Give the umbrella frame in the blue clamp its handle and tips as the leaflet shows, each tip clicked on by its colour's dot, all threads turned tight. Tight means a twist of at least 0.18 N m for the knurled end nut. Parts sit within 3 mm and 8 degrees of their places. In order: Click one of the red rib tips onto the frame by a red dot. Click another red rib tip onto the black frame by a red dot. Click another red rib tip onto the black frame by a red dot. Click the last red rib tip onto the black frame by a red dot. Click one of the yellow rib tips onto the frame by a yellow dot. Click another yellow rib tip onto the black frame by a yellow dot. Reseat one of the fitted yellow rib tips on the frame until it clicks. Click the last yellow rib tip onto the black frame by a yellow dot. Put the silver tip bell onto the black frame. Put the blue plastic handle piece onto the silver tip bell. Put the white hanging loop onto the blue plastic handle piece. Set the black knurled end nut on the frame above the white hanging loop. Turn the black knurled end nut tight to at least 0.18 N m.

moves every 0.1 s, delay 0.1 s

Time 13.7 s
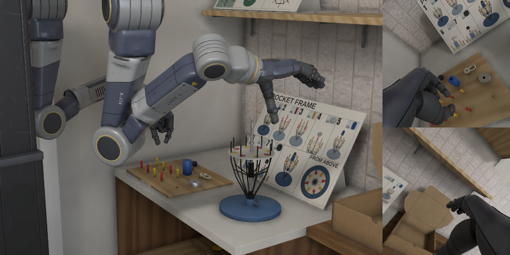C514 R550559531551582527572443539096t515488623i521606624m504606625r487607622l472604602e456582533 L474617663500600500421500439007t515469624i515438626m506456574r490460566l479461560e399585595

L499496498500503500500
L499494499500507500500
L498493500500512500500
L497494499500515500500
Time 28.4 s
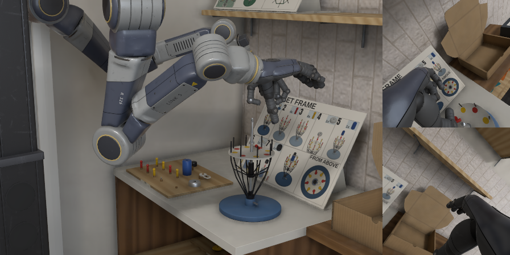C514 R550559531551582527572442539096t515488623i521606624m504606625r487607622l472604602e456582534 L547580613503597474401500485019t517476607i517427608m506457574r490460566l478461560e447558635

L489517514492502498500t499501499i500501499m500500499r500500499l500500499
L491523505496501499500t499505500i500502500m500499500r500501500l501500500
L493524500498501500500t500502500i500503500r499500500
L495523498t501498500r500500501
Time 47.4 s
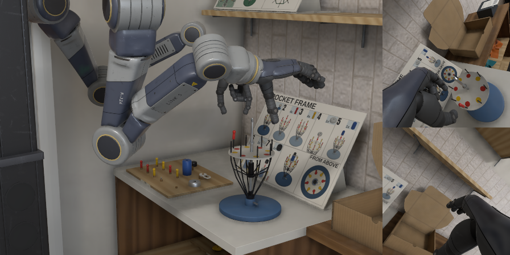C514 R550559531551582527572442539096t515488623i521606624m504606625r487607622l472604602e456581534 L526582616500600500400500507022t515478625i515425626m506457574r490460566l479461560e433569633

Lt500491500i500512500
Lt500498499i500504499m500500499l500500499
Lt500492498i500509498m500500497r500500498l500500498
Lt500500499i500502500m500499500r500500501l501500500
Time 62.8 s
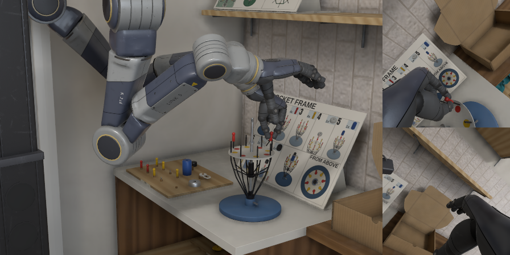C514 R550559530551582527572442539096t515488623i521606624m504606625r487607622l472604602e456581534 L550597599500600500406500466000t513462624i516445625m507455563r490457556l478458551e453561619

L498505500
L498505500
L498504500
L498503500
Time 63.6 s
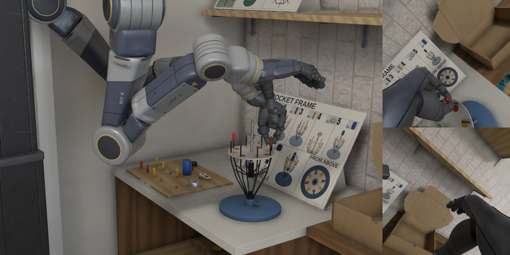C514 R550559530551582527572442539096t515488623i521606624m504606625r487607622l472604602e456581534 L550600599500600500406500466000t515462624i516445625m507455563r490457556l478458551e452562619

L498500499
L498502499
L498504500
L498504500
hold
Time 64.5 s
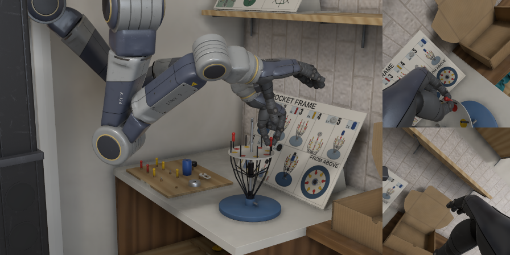C514 R550559530551582527572442539096t515488623i521606624m504606625r487607622l472604602e456581534 L550600599500600500406500466000t515462624i516445625m507455563r490457556l478458551e452563619

L499498500t500502500i499498500
L499493500t500503500i499497500
L499487500t501496499i501505499m500502511r500503510l501502508
L499484500t502482494i503518493m500502509r500502508l501502506
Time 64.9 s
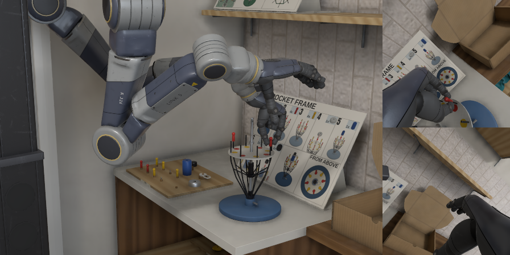C514 R550560530551582527572443539096t515488623i521606624m504606625r487607622l472604602e456581534 L550599599500600500406500466001t515465624i516442625m507455563r490457556l478459551e453562619

L499484500t504470487i506529485m500500504r500501503l501501503
L498489500t504470486i506528484m500500497r500500497l501499498
L499497500t503477488i504522487r500500497
L499501501t505475487i505523487m500500497r500500497l500499498
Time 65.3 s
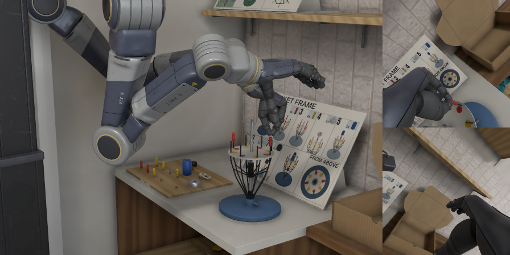C514 R550559530551582527572442539096t515488623i521606624m504606625r487607622l472604602e456581534 L550594599500600500406500466000t514457622i517451623m507457569r490459561l479460555e453561619

L499502500t502501503i499497503m499500506r500500505l500501505
L498504500
L498505500t503499502i500500501
L499505500t503489496i502511496m500499501r500500501l501500500
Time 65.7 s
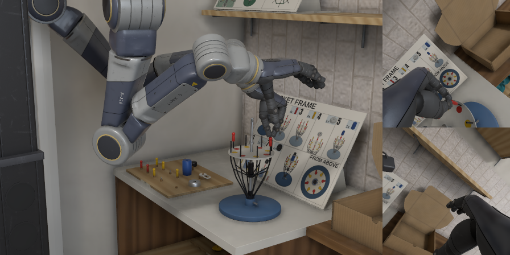C514 R550559530551582527572442539096t515488623i521606624m504606625r487607622l472604602e456581534 L550595599500600500406500466000t514459625i517448626m506457574r490459565l479461560e453561619

L498507500t501492497i501508497m500500498r500500498l500500498
L498509500t501493497
L498510501500500500500t502492497i501508497m500500498r500500498l500500498
L499508500t502493498i501507498m500500498
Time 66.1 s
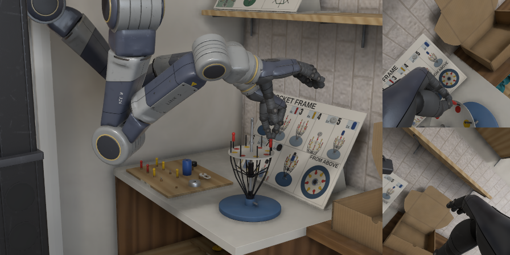C514 R549559530551582527572442539096t515488623i521606624m504606625r487607622l472604602e456581534 L550596599500600500406500466000t513457624i517449625m506457572r490460564l479461558e453562619

hold
hold
hold
L498498501e501498504
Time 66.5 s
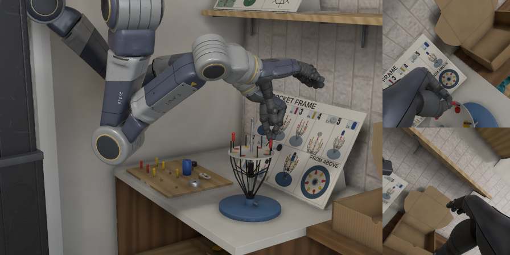C514 R549559530551582527572442539096t515488623i521606624m504606625r487607622l472604602e456581534 L550596599501600500406501466000t513458624i517450625m506457570r490460563l479461557e453562619

L497487501t502497499i500502499m500500501
L496470502t502506500i499491501m500500503r500500502l500500502
L493457505t502511500i499489500m500500504
L480465516i499490500r500500502
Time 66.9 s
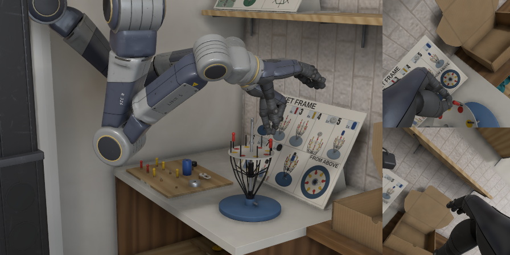C514 R550560531551582527572443539096t515488623i521606624m504606625r487607622l472604602e456582533 L549588600500600500406500466000t514460624i516446626m506457572r490460564l479461558e454559621

L468481528i499494500r500500502l500500501
L462496535
L460505536e464519516
L461511535
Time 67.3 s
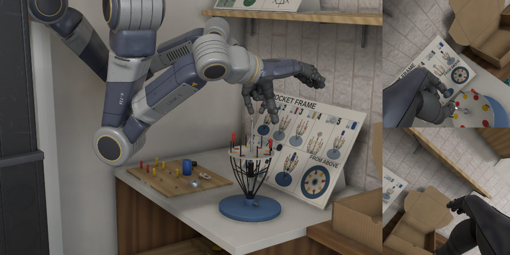C514 R550559531551582527572442539096t515488623i521606624m504606625r487607622l472604602e456582533 L534582614501600500406501466006t515468624i515438626m506457574r490460566l478461559e442566628

L462515534
L463518533
L463520532
L464521532
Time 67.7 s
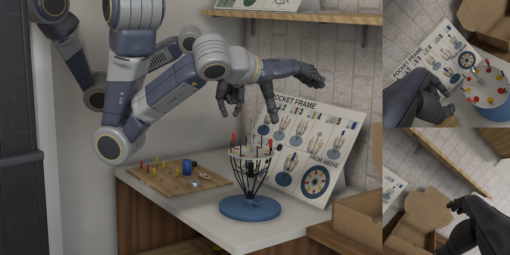C514 R550559531551582527572442539096t515488623i521606624m504606625r487607622l472604602e456581534 L520588627501600500406501466006t515469624i515438626m506457575r490460566l478461559e424575627

L464522533
L464522533
L464521532
L464521532
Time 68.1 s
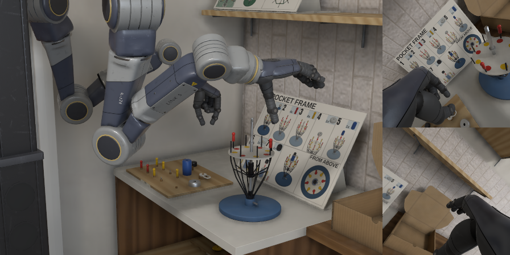C514 R549559531551582527572442539096t515488623i521606624m504606625r487607622l472604602e456581534 L505598642500600500406500466006t515469624i515438626m506457575r490460566l478461559e410581619

L464521532
L464521532
L465521532
L465521532
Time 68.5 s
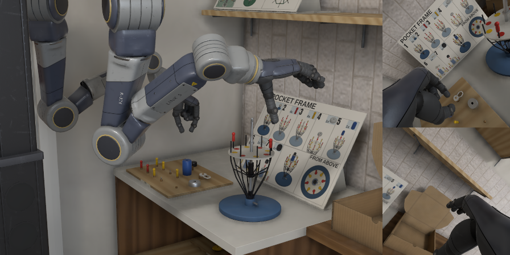C514 R549559531551582527572442539096t515488623i521606624m504606625r487607622l472604602e456581534 L489607656500600500406500466006t515469624i515438626m506457575r490460566l478461559e403584610

L464521533
L464521533
L464521532
L465523531e495499504
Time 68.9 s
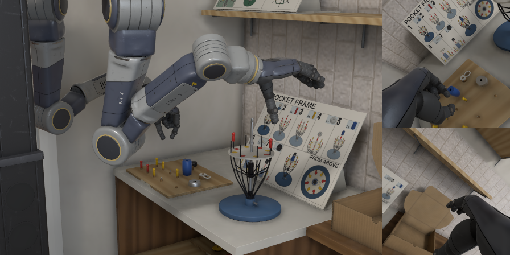C514 R549559531551582527572442539096t515488623i521606624m504606625r487607622l472604602e456581534 L474617670500600500406500466006t515469624i515438626m506457575r490460566l478461559e401584607

L468525529e494499507
L475531522
L483535515
L491530507
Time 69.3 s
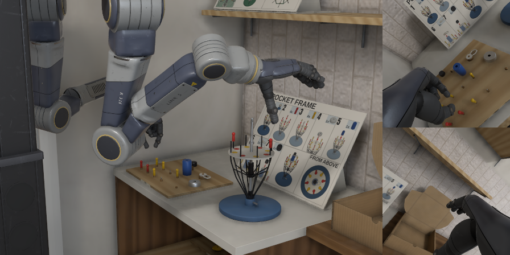C514 R549559531551582527572442539096t515488623i521606624m504606625r487607622l472604602e456582534 L462629682500600499406500466006t515469624i515438626m506457575r490460566l478461559e399584609

L496522502
L499512499
hold
hold
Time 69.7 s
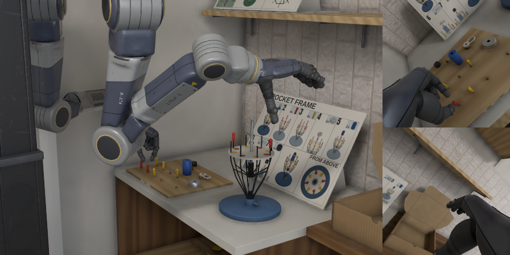C514 R549559531551582527572442539096t515488623i521606624m504606625r487607622l472604602e456582534 L461638683500600500406500466006t515469624i515438626m506457575r490460566l478461559e399584609

hold
hold
hold
L499506500
L498512500
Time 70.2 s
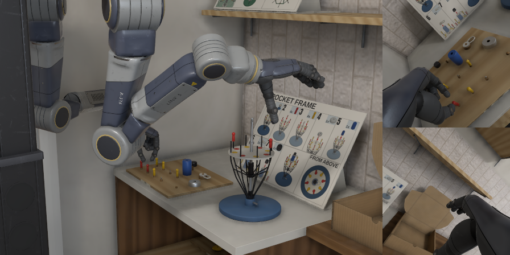C514 R549559531551582527572442539096t515488623i521606624m504606625r487607622l472604602e456582534 L461639683500600500406500466006t515469624i515438626m506457575r490460566l478461559e400584609

L498515500
L499513499t500496500i501505500
L499508499
L500503499t500496500i501506500
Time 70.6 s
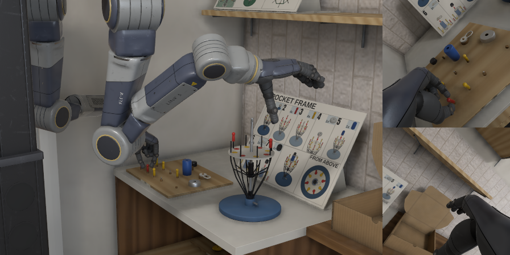C514 R549559531551582527572442539096t515488623i521606624m504606625r487607622l472604602e456582534 L460644683500600500406500466002t515466624i516442626m506457574r490460566l478461559e400584610

Lt500496500i500506500
Lt500496500i500506500
L499500499t500499500i500504499
Lt501494497i502509496m500500498r500500498l501500499
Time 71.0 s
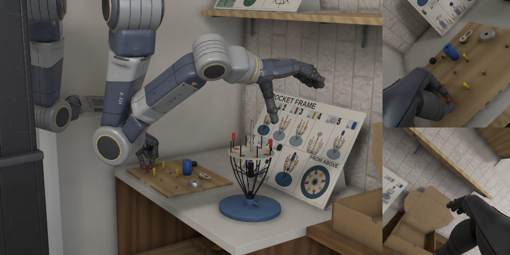C514 R549559531551582527572442539096t515488623i521606624m504606625r487607622l472604602e456582534 L460644683500600500406500466000t515465625i516446626m506457574r490460566l478461559e400584610

L499498499t501488495i502513494m500500497r500500497l501500497
L499491499t502484494i503513494m500500497
L500481499m500500497r500500497
L503467496500499500500t502483495i502514494m500500497r500500497l501500498
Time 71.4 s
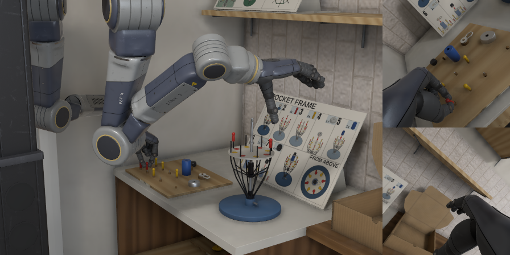C514 R549559531551582527572442539096t515488623i521606624m504606625r487607622l472604602e456582534 L460641683500600500406500466000t514464624i518446626m506457571r490460563l479461557e400584609

L508457491500498500500t503485496m500500497l501499498
L519460480500498500500i501516494m500500497r500500497l500499498
L530468471500497500500i503516494m500500497l500500498
L535474466500497500500m500500497r500499497l500500498
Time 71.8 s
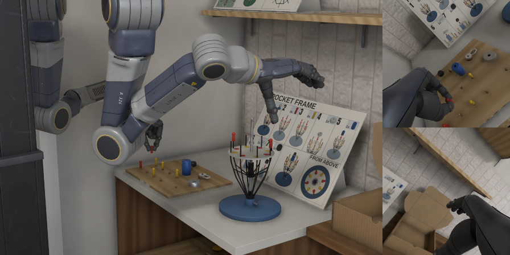C514 R549559531551582527572442539096t515488623i521606624m504606625r487607622l472604602e456582534 L470623674500600500407500462000t515463624i516446626m506456567r490460560l479460554e400584605

L536476465500497500500
L536478464500497500500m500500497r500499498l500499498
L536477465500497500500
L536477465499497500500m500499498r500499498
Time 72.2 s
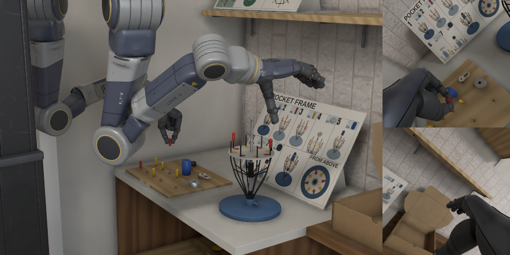C514 R549559531551582527572442539096t515488623i521606624m504606625r487607622l472604602e456582534 L484614660500600501409500459000t515463624i517446626m506456564r490459557l479459552e402585605

L536477465499497499500
L537478465500496499500r499499499l500499499e511496525
L537478464500496500500
L536478465500497500500
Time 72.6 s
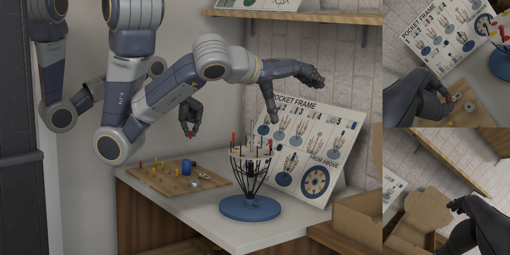C514 R549559531551582527572442539096t515488623i521606624m504606625r487607622l472604602e456582533 L500605645500600501411500454000t515463624i517446626m506455563r490458556l478458551e407583615

L536477465499497500500
L535477464499497500500
L534478463500497499500
L532481460500496499500
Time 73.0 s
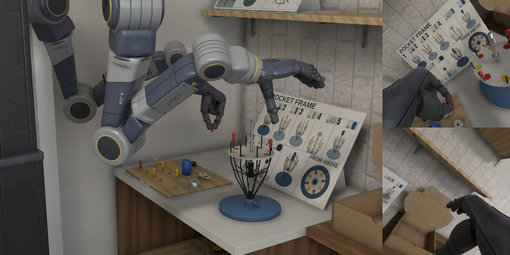C514 R550559531551582527572442539096t515488623i521606624m504606625r487607622l472604602e456582533 L518594627500600501414500450000t515463624i517446626m506455563r490458556l478458551e422577625

L529484457500496500500
L523488452499497500500
L517492449499497500500e531487492
L512498449500497500500
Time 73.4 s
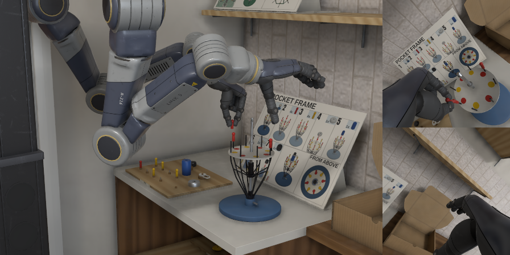C514 R550559530551582527572442539096t515488623i521606624m504606625r487607622l472604602e456582534 L527590609500600500416500446000t515463624i517446626m506455563r490458556l478458551e438571623

L508503453500497499500
L503511471
L500515490t504485495r500499500
L499511499
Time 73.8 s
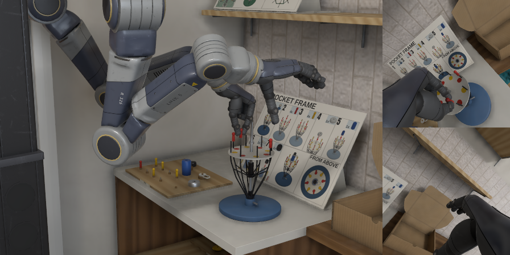C514 R550560530551582527572442538096t515488623i521606624m504606625r487607622l472604602e456581534 L529594596500600500418500443000t515463624i517446626m506455563r490458556l478458551e443570618

L498503501500500500500
L498500501
hold
hold
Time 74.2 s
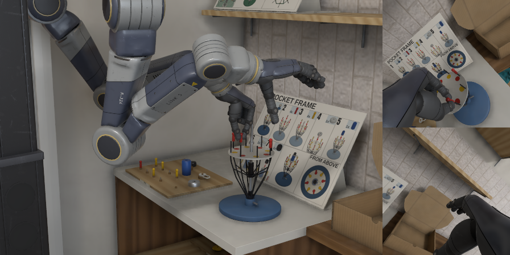C514 R550559531551582527572442539096t515488623i521606624m504606625r487607622l472604602e456581534 L529595596500600500418500443000t517463624i517446626m506455563r490457556l478458551e442570618

hold
L499502501
L500505503
L499505502
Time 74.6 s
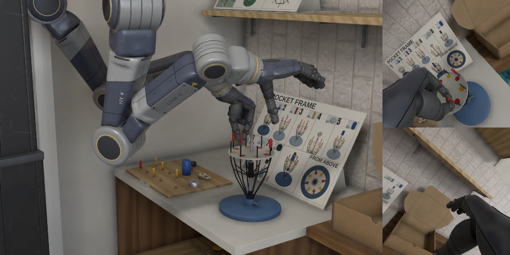C514 R550559530551582527572442539096t515488623i521606624m504606625r487607622l472604602e456581534 L529596597500600500418500443000t517463624i517446626m506455563r490457556l478458551e442571618

L499504500
L499504499
L498505499
L498503500
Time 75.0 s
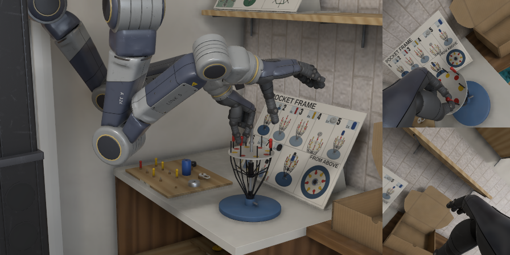C514 R550559530551582527572442539096t515488623i521606624m504606625r487607622l472604602e456581534 L529598597500600500418500443000t517463624i517446626m506455563r490457556l478458551e441571618

Lt500485495
hold
hold
L499500499
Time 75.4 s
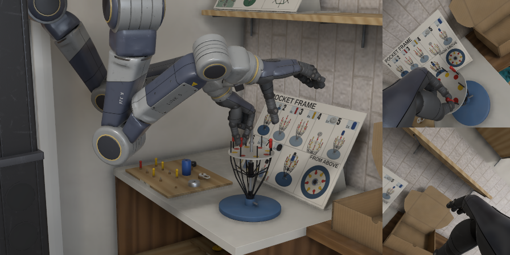C514 R550559530551582527572442539096t515488623i521606624m504606625r487607622l472604602e456581534 L529599597500600500418500443000t516463624i517446626m506455563r490457556l478458551e441571618

L498501499
L498502500
L498504500
hold
